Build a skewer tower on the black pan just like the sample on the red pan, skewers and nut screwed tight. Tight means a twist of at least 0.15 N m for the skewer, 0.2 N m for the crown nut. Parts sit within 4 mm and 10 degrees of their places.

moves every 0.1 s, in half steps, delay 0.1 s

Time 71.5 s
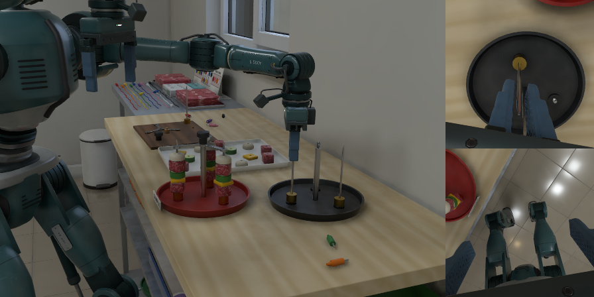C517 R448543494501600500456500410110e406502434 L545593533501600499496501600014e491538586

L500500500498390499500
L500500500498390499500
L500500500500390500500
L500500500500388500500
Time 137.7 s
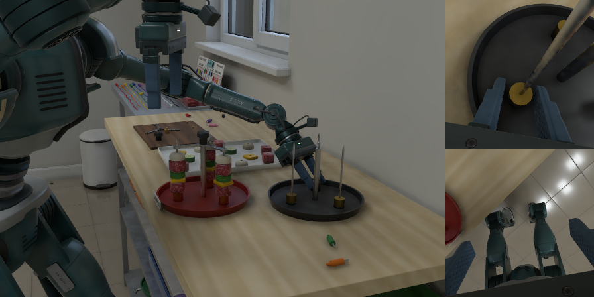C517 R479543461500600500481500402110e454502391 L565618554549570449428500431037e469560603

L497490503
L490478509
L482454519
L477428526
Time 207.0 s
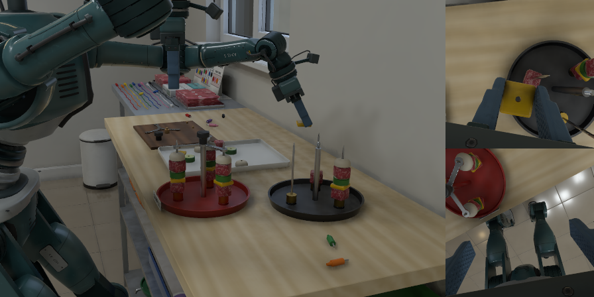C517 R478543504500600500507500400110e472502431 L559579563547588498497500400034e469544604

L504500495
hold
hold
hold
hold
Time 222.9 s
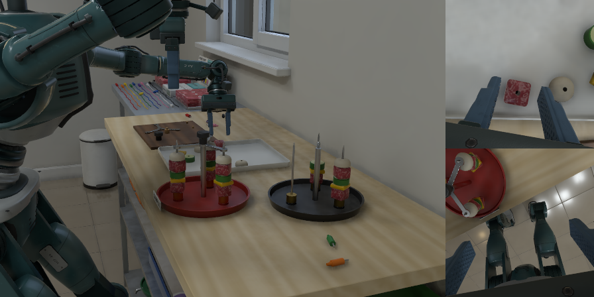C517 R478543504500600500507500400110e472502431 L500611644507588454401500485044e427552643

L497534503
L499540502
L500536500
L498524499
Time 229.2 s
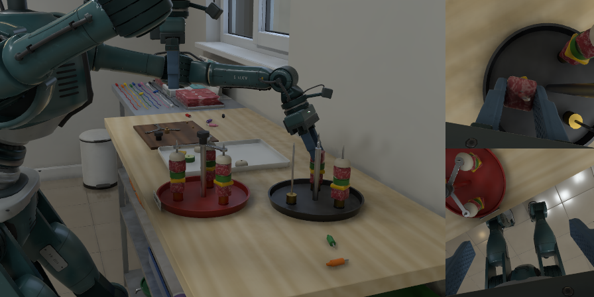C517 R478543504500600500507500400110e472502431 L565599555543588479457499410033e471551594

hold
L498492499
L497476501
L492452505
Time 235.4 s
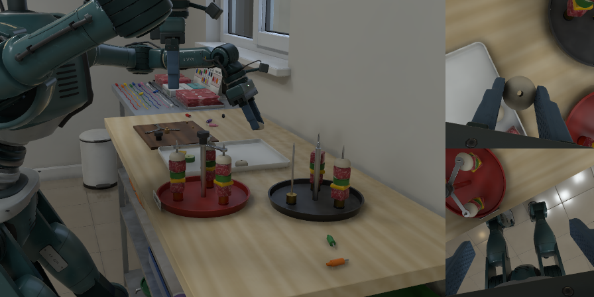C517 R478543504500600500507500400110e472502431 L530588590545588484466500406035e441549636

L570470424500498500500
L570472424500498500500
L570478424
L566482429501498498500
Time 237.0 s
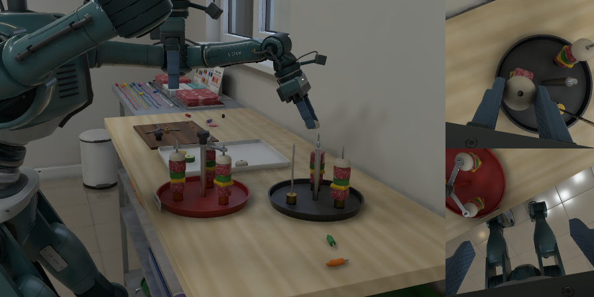C517 R478543504500600500507500400110e472502431 L561579557545588485469500405035e471543599

L511518494
L502526501
L500530500498500499500
L500542500
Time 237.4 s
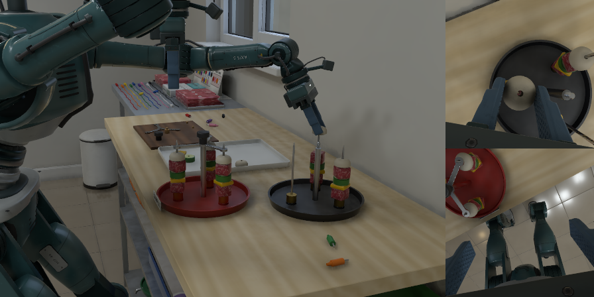C517 R478543504500600500507500400110e472502431 L565583555545588485469500405035e472544595

L500550500
L500544500
L500528500
L500512500
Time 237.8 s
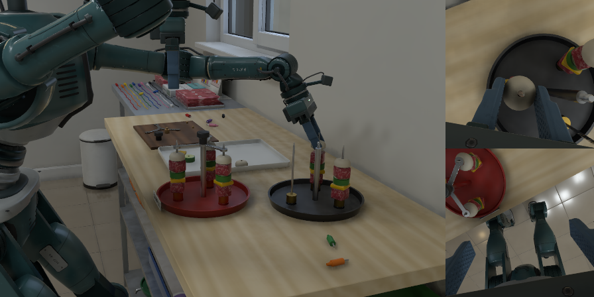C517 R478543504500600500507500400110e472502431 L565592555545588485469499405035e471548594

hold
hold
L500500500500500500513
hold
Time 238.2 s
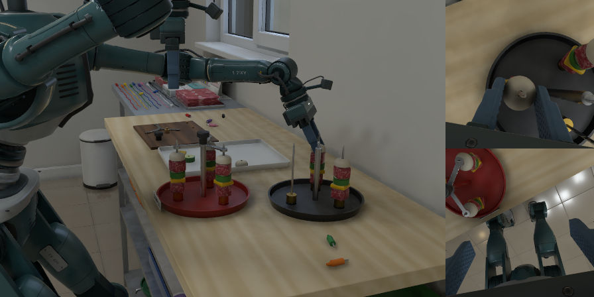C517 R478543504500600500507500400110e472502431 L565594555545588485469499405035e471549594

hold
hold
L500496500
L496484500
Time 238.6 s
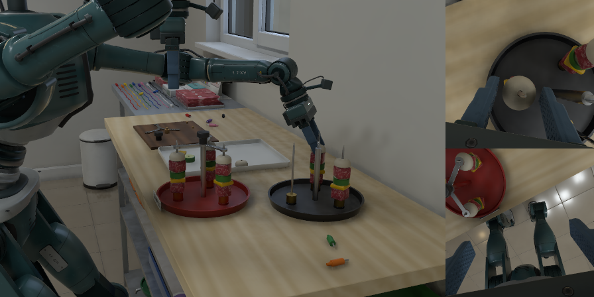C517 R478543504500600500507500400110e472502431 L565594555545588485469499405048e471549594

L490466503
L477444510
L459434516500502500496
L436462531500506500500
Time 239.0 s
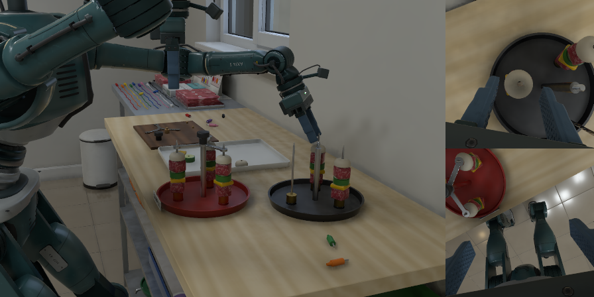C517 R478543504500600501507500400110e472502431 L561585556545588485469500405046e471547598

L420502542499510502500
L410528549501512503500
L410534549501514503500
L408536548499514502500
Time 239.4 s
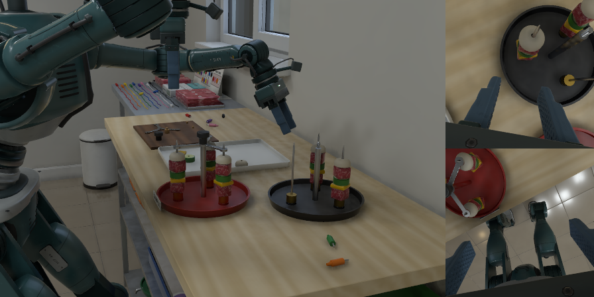C517 R478543504500600501507500400110e472502431 L544585565544588482462500408044e461548616

L408536548499514502500
L410536551499514502500
L410534549499514502500
L410534549499512502500
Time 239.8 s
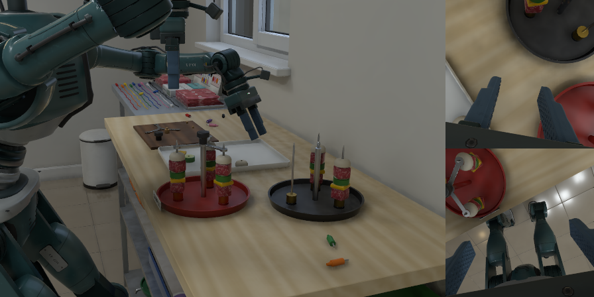C517 R478543504500600501507501400110e472502431 L525592576542588478453500412044e445552632

L410536549499512502500
L410538549499514502500
L413538548500514500500
L419542544502512501500
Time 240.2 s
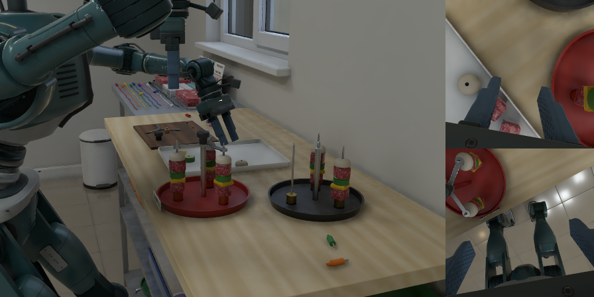C517 R478543504500600501507501400110e472502431 L506600587540588474445500417044e426550644

L427546538501512503500
L448542529499510502500
L469532518
L486518508500502500500
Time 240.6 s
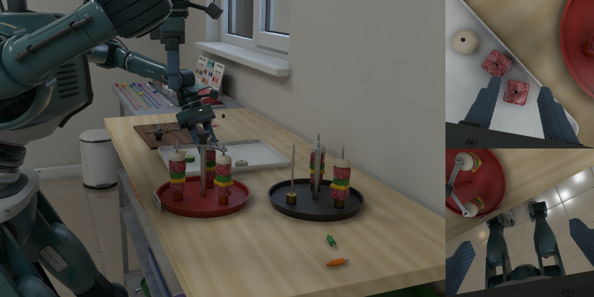C517 R478543504500600500507500400110e472502431 L492609594537588471439500421044e409545649

hold
hold
hold
L502510501499504502500
L501522503
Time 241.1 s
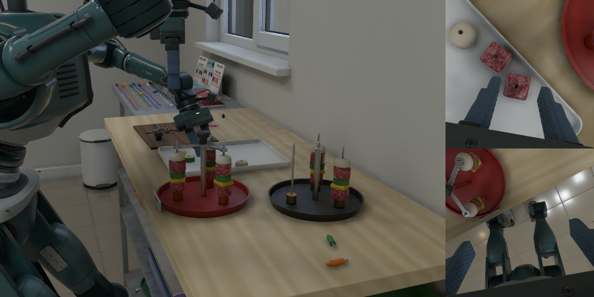C517 R478543504500600500507500400110e472502431 L492610595537588471438500421044e409545649

L501534503500504500500
L500540500
L500534500
L500522500
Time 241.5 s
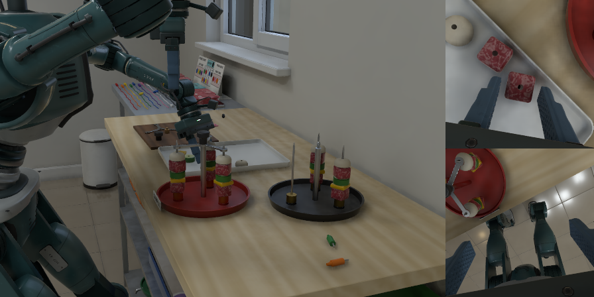C517 R478543504500600500507500400110e472502431 L492617595536588470436500423044e410547648

L498512499
L500504500
hold
L500498500500500500484
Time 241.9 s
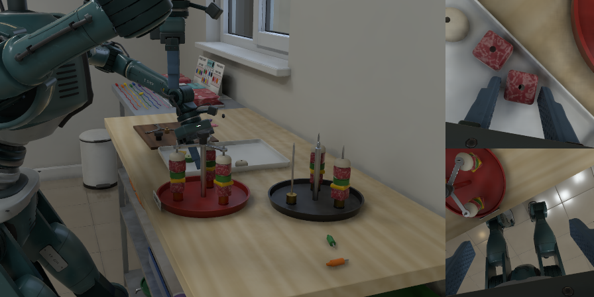C517 R478543504500600500507500400110e472502431 L492620595536588470436500423044e411548648

hold
hold
hold
hold
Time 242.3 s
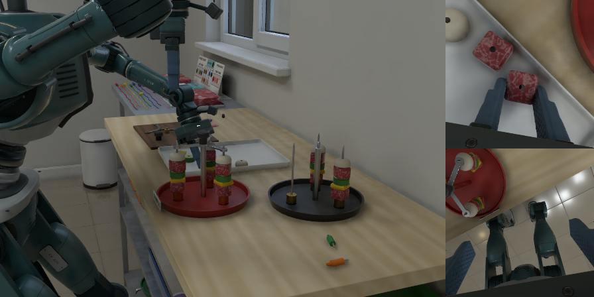C517 R478543504500600500507500400110e472502431 L492620595536588470436500423030e411548648

hold
L500486500
L502470501
L503452497
L509442488e506480502
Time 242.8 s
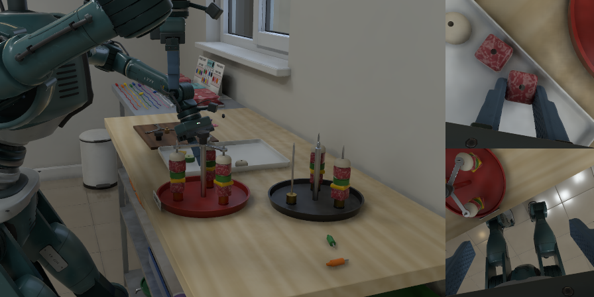C517 R478543504500600500507500400110e472502431 L492617595536588470436500423030e410547648

L526442471e527496496
L542446452e552512488
L552452438
L556452432
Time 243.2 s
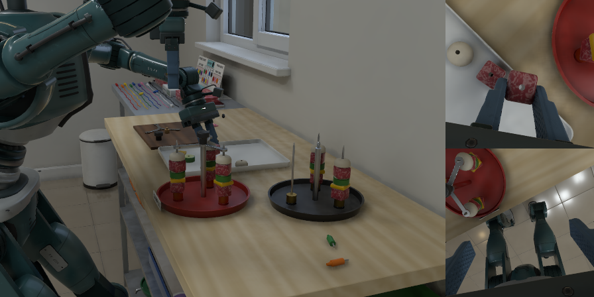C517 R478543504500600500507500400110e472502431 L497605589536588470436500423030e416547648

L557452430
L558454432
L558454432
L556452432499500497500
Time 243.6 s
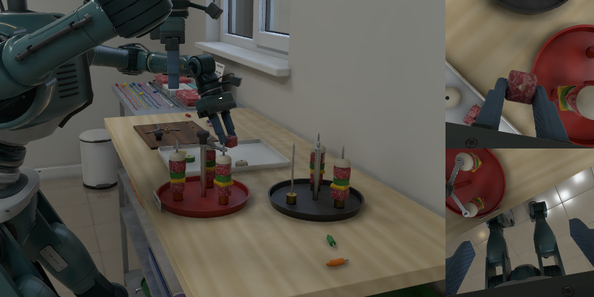C517 R478543504500600500507500400110e472502431 L509594574536588470436500423030e433550640

L557452430
L559456431
L559460431
L560464429
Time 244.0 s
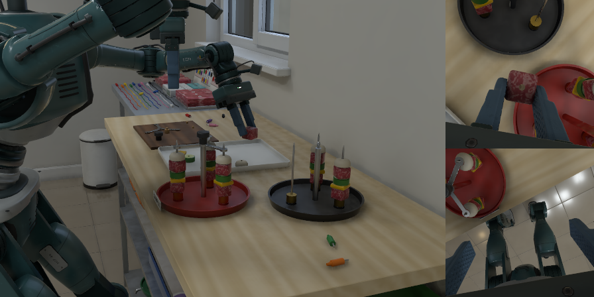C517 R478543504500600500507500400110e472502431 L521584559536588469436500423030e450550629

L560472429501502498500
L556480434
L543488450
L527494468
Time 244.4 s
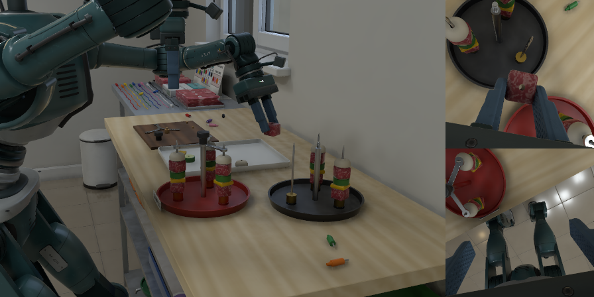C517 R478543504500600500507500400110e472502431 L534578544536588469435500424030e463547614

L513498484
L504498495
hold
hold
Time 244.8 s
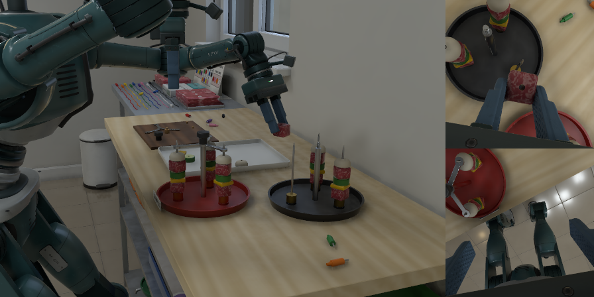C517 R478543504500600500507500400110e472502431 L538577540536588469435500424030e466546608

hold
L512502492
L522502483
L531502475
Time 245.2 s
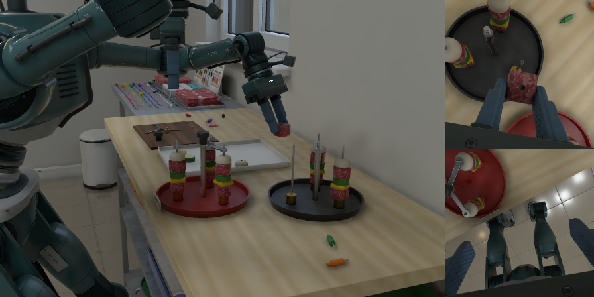C517 R478543504500600500507500400110e472502431 L538577539536588469435500424030e467546608

L532502474
L522510481
L510518491500500500500
L503522499
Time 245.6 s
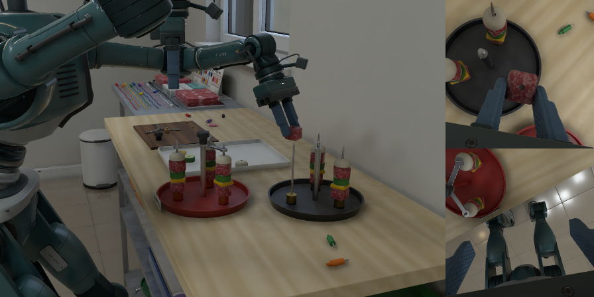C517 R478543504500600500507500400110e472502431 L544578534536588469435500424030e470546601

L500526500
L500538500
L500552500
L500564500
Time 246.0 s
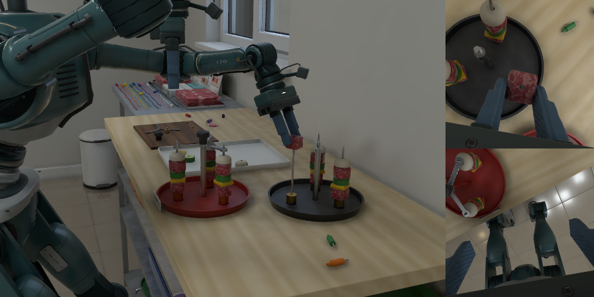C517 R478543504500600500507500400110e472502431 L545584534536588469435500424030e469548600

L500570500
L498570499
L500570500
L500566500
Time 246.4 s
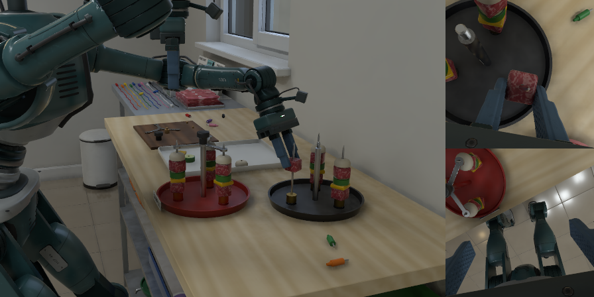C517 R478543504500600500507500400110e472502431 L545599534536588469435500424030e468555600

L500558500
L500540500
L500524500
L498512499
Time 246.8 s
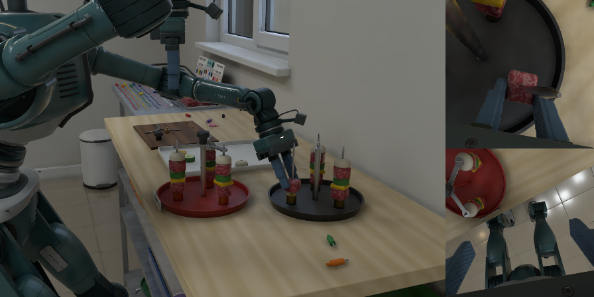C517 R478543504500600500507500400110e472502431 L545611534536588469435500424030e467560598

hold
hold
hold
L500498500500500500512
hold
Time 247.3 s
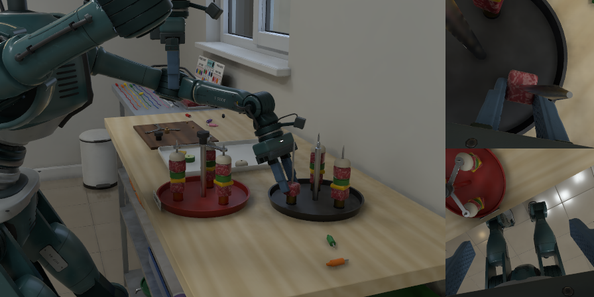C517 R478543504500600500507500400110e472502431 L545613534536588469435500424030e466561598

hold
hold
L499492502
L499476504
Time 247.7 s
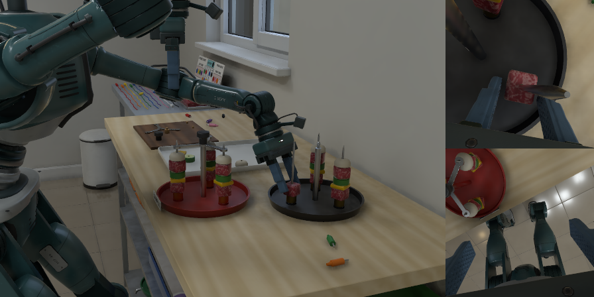C517 R478543504500600500507500400110e472502431 L545612534536588469435500424042e466561598

L495450507
L490424509
L487404510
L487396510
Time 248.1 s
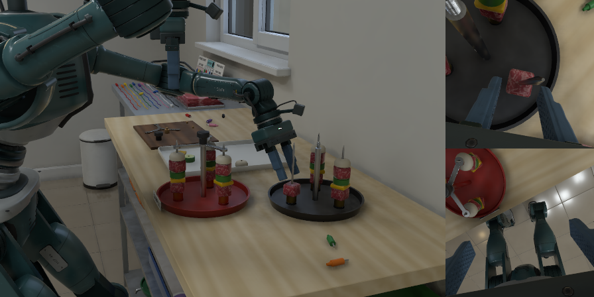C517 R478543504500600500507500400110e472502431 L544602535536588469435500424042e467557601

L479408522501498503500
L464430542501494503500
L447464565500490500506
L432500587500486500500
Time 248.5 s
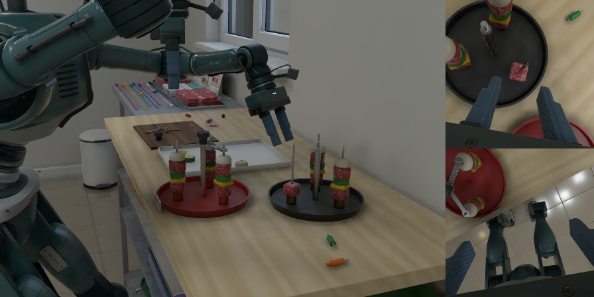C517 R478543504500600501507501400110e472502431 L539583540536588470437500423042e466549608

L423524599499484502500
L421530600499482502500e412504595
L421530600500482500500
L420532602500482500500
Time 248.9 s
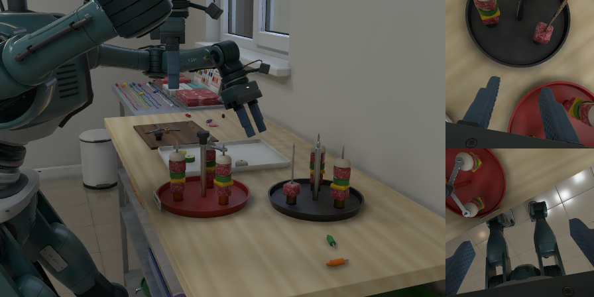C517 R478543504500600501507501400110e472502431 L523585560540588475446500416048e450550628

L420532602499482502500
L421530600499482502500
L421528600501482503500
L421528600501482503500
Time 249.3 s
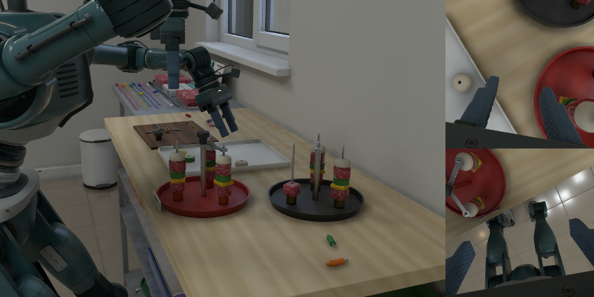C517 R478543504500600501507500400110e472502431 L506591582543588480458500409048e427548644

L421530600500484500500
L421530600500484500500
L421532598499482502500
L425534595499482502500
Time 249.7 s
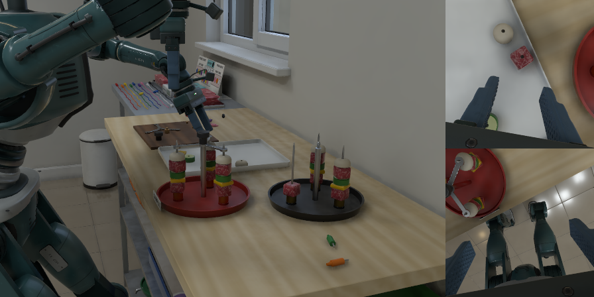C517 R478543504500600501507500400110e472502431 L489598604545588486470500405048e401538650

L432536587502484501500
L440536578502486501500e440464488
L453536561500488500500e461476489
L470530540500492500500
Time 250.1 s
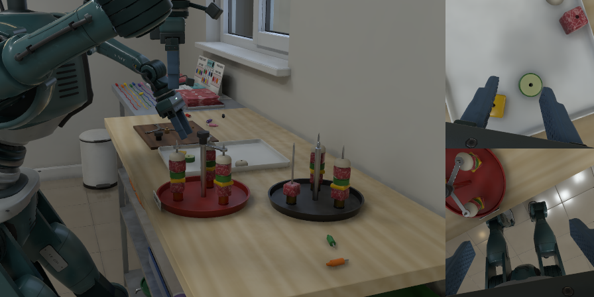C517 R478543504500600501507500400110e472502431 L474605622546588492482500402048e384526649

L483522521499494502500
L495510509
hold
hold
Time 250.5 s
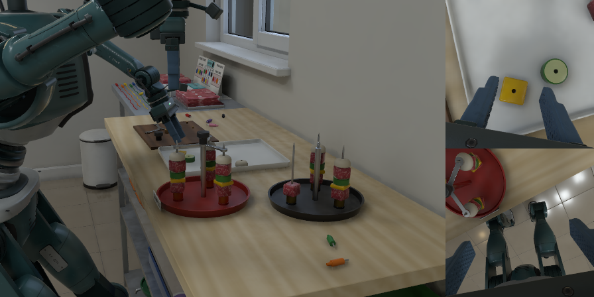C517 R478543504500600500507500400110e472502431 L470610628546588493487500401048e381524648

L502512501
L501526503501502498500
L500540504
L499546504
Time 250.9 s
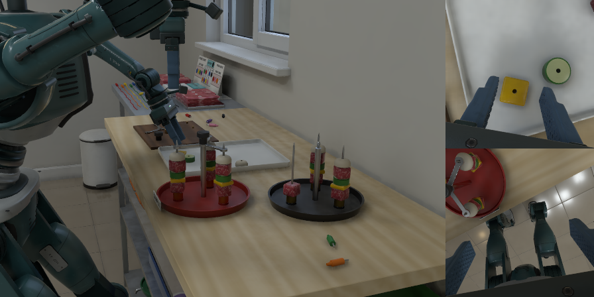C517 R478543504500600500507500400110e472502431 L470613629547588493486500401048e382525648

L500540500
L500528500
hold
L500504500
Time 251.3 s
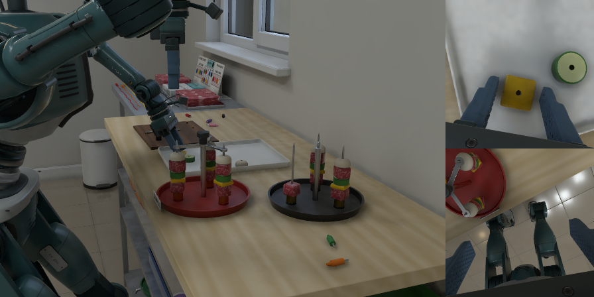C517 R478543504500600500507500400110e472502431 L470621629547588493486500401048e386528649

hold
L500500500500500500483
hold
hold
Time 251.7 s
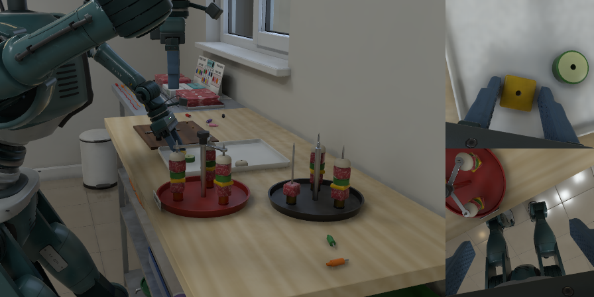C517 R478543504500600500507500400110e472502431 L470621629547588493486500401039e386528649

hold
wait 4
L500484500
L502464501
L507448494
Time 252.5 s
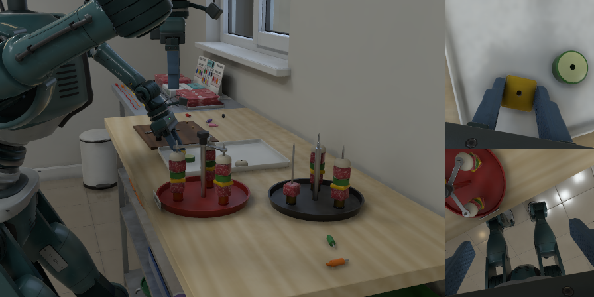C517 R478543504500600500507500400110e472502431 L470619629547588494486500401034e385527649

L514440480500502500500
L536446452500504500500
L559456424500508500500
L574462408500510500500
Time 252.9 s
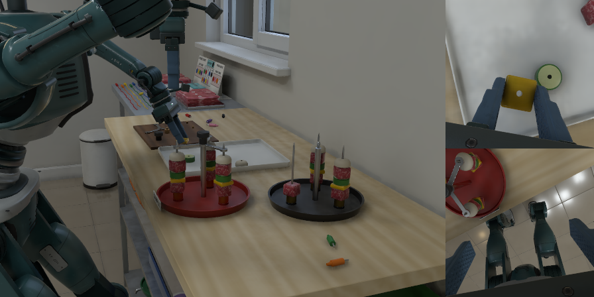C517 R478543504500600500507500400110e472502431 L474608624547588493484500401034e384526649

L578462404500510500500
L579462402500510500500
L579462402500510500500e614554488
L578460399501510498500
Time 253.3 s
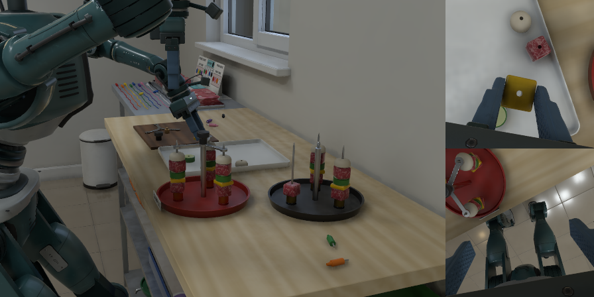C517 R478543504500600500507500400110e472502431 L490600604546588489477500403034e403539650

L579460400501508498500
L578462399500508500500
L578462399500510500500
L577462401498510499500
